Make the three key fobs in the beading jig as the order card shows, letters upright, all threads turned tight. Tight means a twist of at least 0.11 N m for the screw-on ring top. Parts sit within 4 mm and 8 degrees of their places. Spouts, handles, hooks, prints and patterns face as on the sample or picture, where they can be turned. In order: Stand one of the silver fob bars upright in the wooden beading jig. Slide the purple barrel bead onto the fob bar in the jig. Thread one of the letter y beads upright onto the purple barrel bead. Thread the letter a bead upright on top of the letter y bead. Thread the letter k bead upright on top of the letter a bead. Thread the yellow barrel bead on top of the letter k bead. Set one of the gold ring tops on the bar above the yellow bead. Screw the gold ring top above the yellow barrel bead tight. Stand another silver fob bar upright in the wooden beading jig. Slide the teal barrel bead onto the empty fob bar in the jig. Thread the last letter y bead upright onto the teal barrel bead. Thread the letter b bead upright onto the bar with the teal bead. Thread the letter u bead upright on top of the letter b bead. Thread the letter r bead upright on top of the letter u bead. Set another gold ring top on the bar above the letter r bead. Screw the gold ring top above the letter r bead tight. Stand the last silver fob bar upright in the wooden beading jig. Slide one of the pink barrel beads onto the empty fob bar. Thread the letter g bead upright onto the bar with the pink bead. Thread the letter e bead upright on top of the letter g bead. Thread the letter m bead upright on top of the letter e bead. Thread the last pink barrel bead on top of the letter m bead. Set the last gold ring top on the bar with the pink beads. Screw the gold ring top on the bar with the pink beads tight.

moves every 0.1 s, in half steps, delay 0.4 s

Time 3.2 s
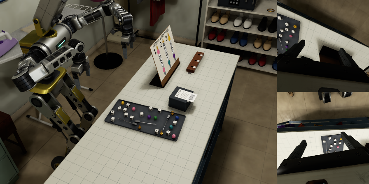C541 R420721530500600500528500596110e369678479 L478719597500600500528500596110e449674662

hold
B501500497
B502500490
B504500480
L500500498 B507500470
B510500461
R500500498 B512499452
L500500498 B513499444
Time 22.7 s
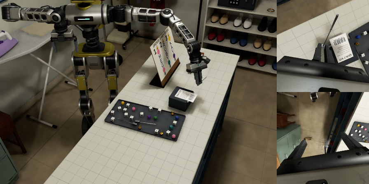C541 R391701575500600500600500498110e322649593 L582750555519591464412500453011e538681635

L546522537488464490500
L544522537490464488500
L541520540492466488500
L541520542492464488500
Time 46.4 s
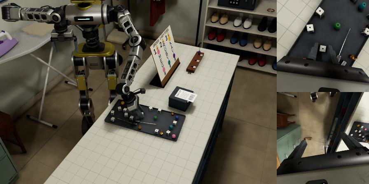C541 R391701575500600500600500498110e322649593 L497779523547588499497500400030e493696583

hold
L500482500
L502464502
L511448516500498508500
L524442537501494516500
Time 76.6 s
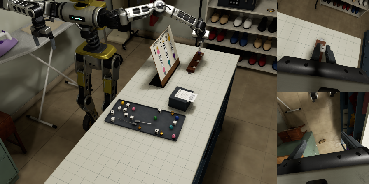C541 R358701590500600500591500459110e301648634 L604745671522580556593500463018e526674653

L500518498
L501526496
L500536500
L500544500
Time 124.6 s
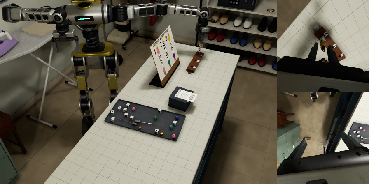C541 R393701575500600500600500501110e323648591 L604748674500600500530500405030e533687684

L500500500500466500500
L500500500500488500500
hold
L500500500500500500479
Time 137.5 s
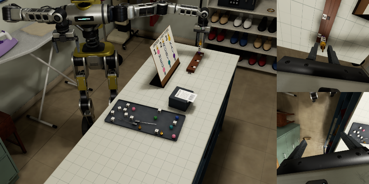C541 R393701575500600500600500501110e323649591 L604748674500600500408500539030e533686684

L500498500500388500500
L500498500500388500500
L500496500500388500500
L500496500500388500500e500506500
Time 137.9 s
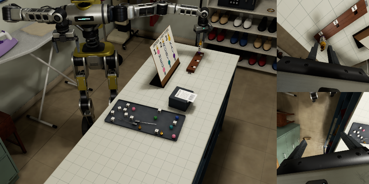C541 R393701575500600500600500501110e323649591 L604748674500600500406500465030e533686684

L500498500500388500500
L500498500500386500500
L500498502500388500500
L500498500500388500500
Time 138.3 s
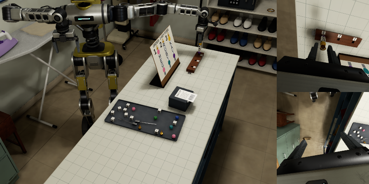C541 R393701575500600500600500501110e323648591 L604747674500600500463500407030e533686684

L500498500500388500500e500504500
L500496500500392500500
L498498500500404500500
L500498500500442500500
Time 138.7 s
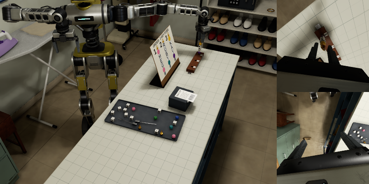C541 R393701575500600500600500501110e323649591 L604747674500600500544500410030e533687684

L500500500500480500500
hold
hold
L500500500500500500470
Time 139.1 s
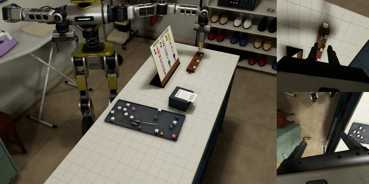C541 R393701575500600500600500501110e323649591 L604746674500600500595500468030e533687685

hold
hold
hold
L500500500500508500500
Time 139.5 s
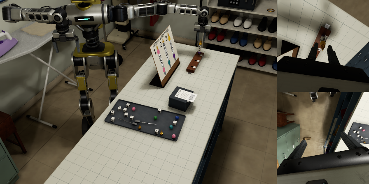C541 R393701575500600500600500501110e323649591 L604746674500600500597500477030e533687685

L500500500500546500500
L500500500500588500500
L500500500500608500500e502504498
L500500500500610500500
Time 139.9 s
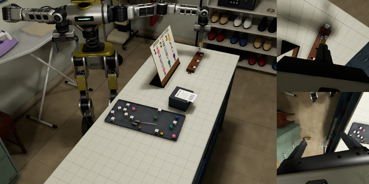C541 R393701575500600500600500501110e323649591 L604746674500600500597500477003e533687685

L500500500500610500500
L500500500500612500500
L500500500500612500500
L500500500500612500500e502502498
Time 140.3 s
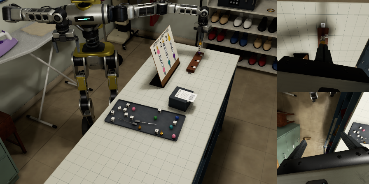C541 R393701575500600500600500501110e323649591 L604746674500600500571500430003e533687685

L500500500500610500500
L500500500500610500500
L500500500500612500500
L500500500500612500500e500502498
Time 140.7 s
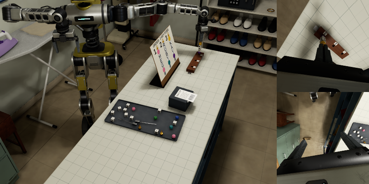C541 R393701575500600500600500501110e323649591 L604746674500600500496500400003e533686685

L500500500500612500500
L500500500500610500500
L498500500500610500500
L500498500500608500500e498504500
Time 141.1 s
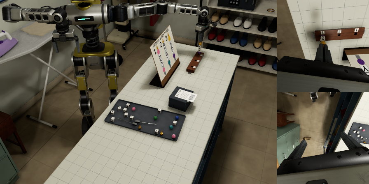C541 R393701575500600500600500501110e323649591 L604746674500600500424500435003e533686684

L500498500500590500500
L500498500500564500500
L500500500502536500500
hold
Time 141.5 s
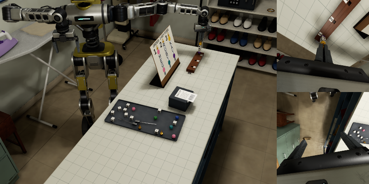C541 R393701575500600500600500501110e323648591 L604746674500600500401500512003e533685684

hold
L500500500500494500500
L498500500500488500526
L498500500500492500500
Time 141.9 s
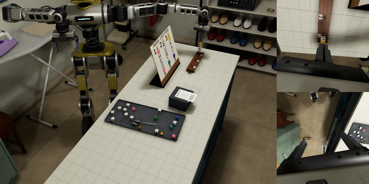C541 R393701575500600500600500501110e323649591 L604746674500600500418500557004e533686684

hold
hold
L502496502
L500484502500508500500
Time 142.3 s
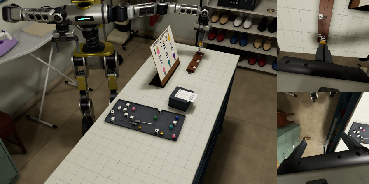C541 R393701575500600500600500501110e323649591 L604746674500600500416500554014e533686684

L498472498500512500500
L495456485498504500500
L488446467498492502500
L477448447497478504500
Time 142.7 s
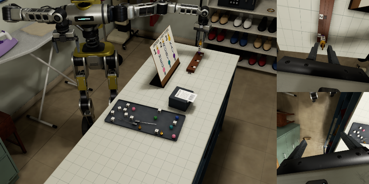C541 R394701575500600500600500501110e323649591 L604745674500600500415500553030e533686684

L471460429495470503500e494496509
L468468421496466501500
L466474420498464502500
L464478424500466500500
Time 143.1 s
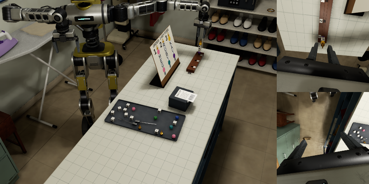C541 R393701575500600500600500501110e323649591 L602736669499600499415500553030e532682686

L465480428502470500500
L474486446502476500500
L482492466500484500500
L491496484
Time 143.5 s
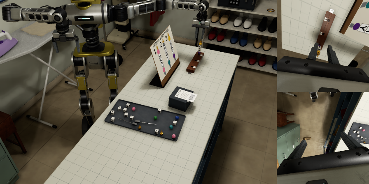C541 R394701575500600500600500501110e323648591 L595729653499600497405500530030e532680687

hold
hold
B500500499
B502500493
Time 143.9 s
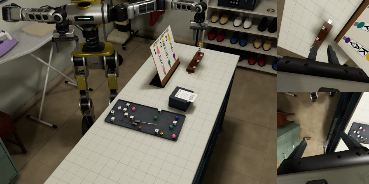C541 R393701575500600500600500501110e323648591 L590726642500600498401500515030e532679686

B506500483
B510500470
L499500496 B514499457
R498500500 L499500496e500508498 B517499447
B520499438
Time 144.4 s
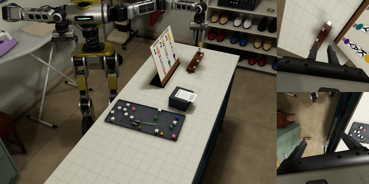C541 R392701575500600500600500499110e323648591 L590726639499600497401500516030e532679685

R498500500 L500500498 B522499432
L500500498 B523498427
B524498424
B525498423
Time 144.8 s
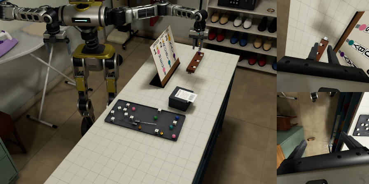C541 R380701572500600500599500486110e314648597 L584726608499600497405500530030e534680664

B524499426
B522499430
B520499436
B518499444
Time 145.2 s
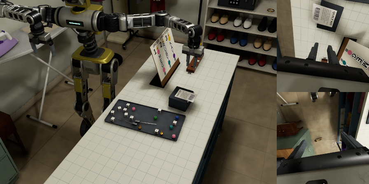C541 R358701570500600500593500464110e301649610 L566726560498600498414500550030e530680627

B515499453
L502500502 B512499464
B508500477
R502500500 L504500503 B503500490
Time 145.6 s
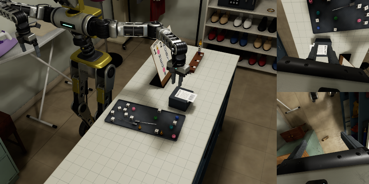C541 R339701573500600500584500446110e291649624 L540726521498600498426500567030e518680593

R502500498 L506500503 B500500503
B499500515
B500500527
R502500498 L500502500 B500500538
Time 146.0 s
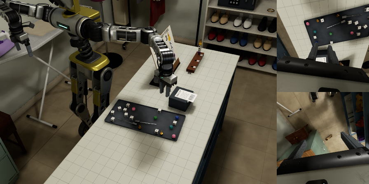C541 R330701576500600500578500438110e286649633 L526726505498600498433500574030e509680576

B501500549
L502500502500498500500 B500500558
B500500566
L502500502 B500500571
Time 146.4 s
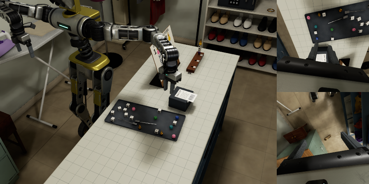C541 R334701572500600500582500442110e287649628 L534726513498600498428500570030e511680580

B500500575
R500500498 B500500577
B500500577
B500500575
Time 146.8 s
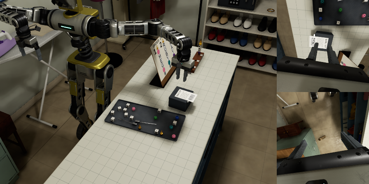C541 R347701561500600500591500458110e290649609 L554726539499600498416500555030e519680600

B500500571
B500500565
B500500557
L500500498 B500500547
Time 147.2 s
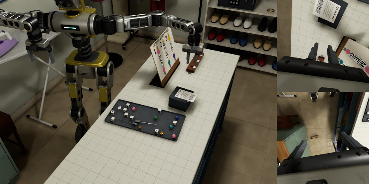C541 R366701551500600500598500480110e299649584 L572726578499600497406500534030e524680628

B500500537
R498500500 L498500498 B500500526
L498500498 B500500514
R498500502 L499498496
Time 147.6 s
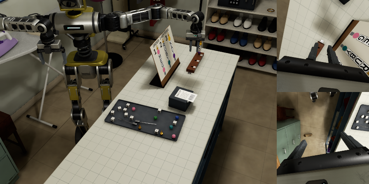C541 R382701546500600500600500499110e311649565 L580726611500600497401500516030e523680653

hold
L500500500
hold
hold
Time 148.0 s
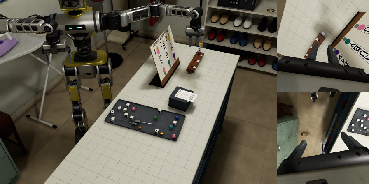C541 R388701545500600500600500506110e317649558 L581726623500600497400500509030e521680663

hold
hold
L490504488500496500500
L477510471498490500500
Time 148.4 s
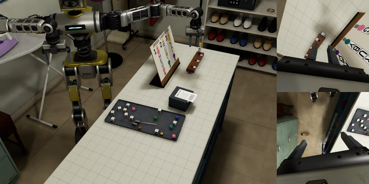C541 R388701545500600500600500506110e317649558 L581726622500600497400500509030e521680663

L461516448496484499500
L446520431494478501500
L436524421494474501500e500514498
L434526418494474501500
L435524414492474499500
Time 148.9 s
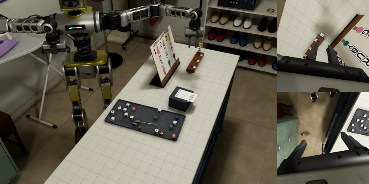C541 R388701545500600500600500506110e317649558 L579727619500600497400500506030e521680664

L435524414492472499500
L434524416492472499500e513504476
L434524416492472500500e517504466
L436524417492474499500e517502465
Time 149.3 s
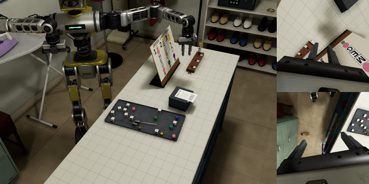C541 R388701545500600500600500506110e317648558 L566732603501600493401500488030e521682664

L436524417493474497500e518500457
L437522415491474496500
L437522415489474496500
L436524417489474496500
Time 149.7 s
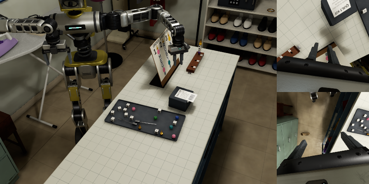C541 R388701545500600500600500506110e317649558 L551737584504599488405500468030e523683659

L436524419487474493486
L436526419487474492500
L434526418486476489500
L434528420486476489500
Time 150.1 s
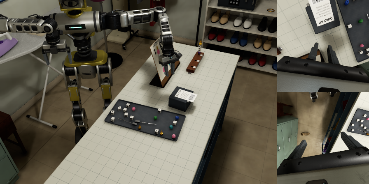C541 R388701545500600500600500506110e317648558 L538743566510598483413501451030e528682647

L436530421484476487500
L437532423485478485500
L435534425483480483500
L435534427481480480500
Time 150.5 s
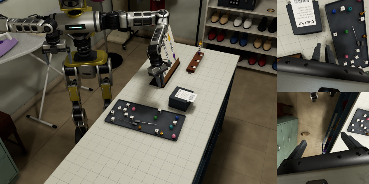C541 R388701545500600500600500506110e317648558 L524748548520595477424501435016e531680629

L434536429481480480500e445524380
L434538430484480479500
L435538433482482474500
L434540439482484474500
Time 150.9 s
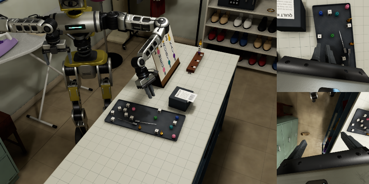C541 R388701545500600500600500506110e317648558 L510755531535589470435501424016e528682604

L437538443484484477500
L451530458489488482500
L466518473492494486500
L484508487
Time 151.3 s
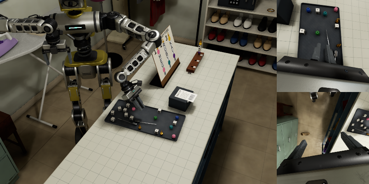C541 R388701545500600500600500506110e317648558 L496763516554577466447500415016e513689579

hold
L500500500500500500500
hold
L500504500
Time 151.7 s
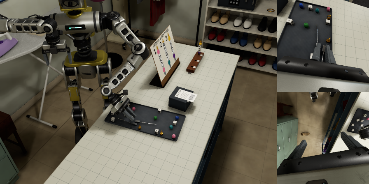C541 R388701545500600500600500506110e317648558 L485770506568565466455500411016e496698566

L498516498
L496530497
L496534497
L498530498500502500500
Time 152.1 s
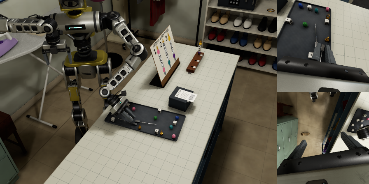C541 R388701545500600500600500506110e317649558 L484770506569564465455500411016e494699565

L498520500
hold
hold
L500500500500500500484
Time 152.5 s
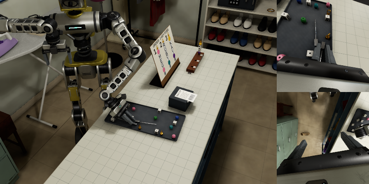C541 R388701545500600500600500506110e317649558 L484776505569564465455500411016e492702565

hold
hold
hold
hold
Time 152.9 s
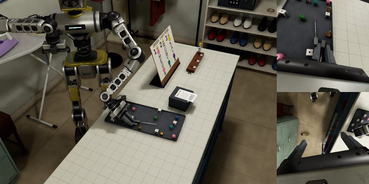C541 R388701545500600500600500506110e317649558 L484778505568564465454500411016e491703565

hold
L500482500e503484494
L502466500502500502500
L507456505503498507500
L514458511506498513500
L525474519512496521500
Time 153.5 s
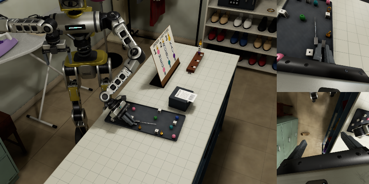C541 R388701545500600500600500506110e317649558 L484778505568564465454500411011e491703565

L532490524515496529500
L535498529516498534500
L536500533516500534500
L540500538516500534500
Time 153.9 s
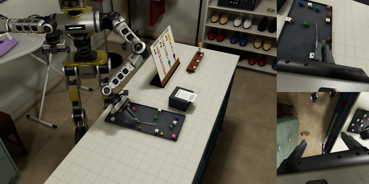C541 R388701545500600500600500506110e317649558 L486769507564570468455500411011e497697566

L541502542516502534500
L544504549518504534500
L546504556518508532500
L551506563517512530500
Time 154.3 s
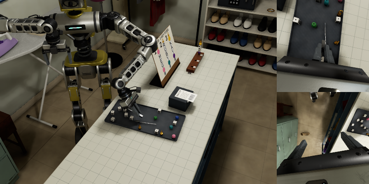C541 R388701545500600500600500506110e317649558 L493769514545587478456500410011e509692575

L554506569517516530500
L557508576517518528500
L558508578518522524500
L559508585518526522500
